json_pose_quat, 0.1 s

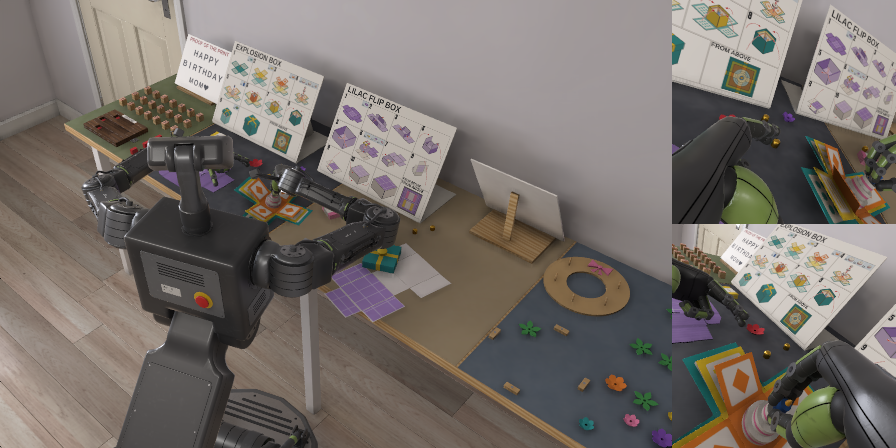R 535 73 70, 16 39 -91, 91 29 29, 4, tips 16 36 124, 23 52 124, 7 58 126, -10 43 57, -22 42 51. L 579 244 65, -23 -88 -42, -97 25 -1, 96, tips 9 23 118, 23 -116 120, 4 -117 124, -10 -40 66, -21 -39 59. Base. Camera -993 -746 1340, 72 29 -63, 37 -93 -1
{"right": {"position": [0.535, 0.073, 0.070], "rotation": [0.045, -0.558, -0.802, -0.210], "gripper": 0.004, "thumb": [0.016, 0.036, 0.124], "index": [0.023, 0.052, 0.124], "middle": [0.007, 0.058, 0.126], "ring": [-0.010, 0.043, 0.057], "little": [-0.022, 0.042, 0.051]}, "left": {"position": [0.579, 0.244, 0.065], "rotation": [0.426, 0.513, -0.667, 0.333], "gripper": 0.096, "thumb": [0.009, 0.023, 0.118], "index": [0.023, -0.116, 0.120], "middle": [0.004, -0.117, 0.124], "ring": [-0.010, -0.040, 0.066], "little": [-0.021, -0.039, 0.059]}, "base": [0.000, 0.000, 0.000]}

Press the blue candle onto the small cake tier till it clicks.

{"right": {"position": [0.532, 0.062, 0.072], "rotation": [0.074, -0.545, -0.786, -0.282], "gripper": 0.000, "thumb": [0.015, 0.045, 0.121], "index": [0.022, 0.049, 0.123], "middle": [0.006, 0.050, 0.122], "ring": [-0.010, 0.042, 0.057], "little": [-0.022, 0.042, 0.052]}, "left": {"position": [0.578, 0.239, 0.063], "index": [0.023, -0.118, 0.119], "ring": [-0.010, -0.041, 0.065], "little": [-0.021, -0.039, 0.058]}}
